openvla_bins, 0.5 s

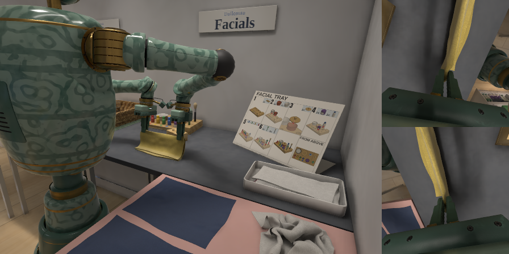R -48 45 1004, -9 98 16, 49 -10 87, 7. L -223 13 1098, -10 98 18, -49 11 -86, 8. Base. Camera 448, 1 -95 -31

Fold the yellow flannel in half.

141 142 154 118 128 132 0 141 142 155 118 127 132 12 128 128 128
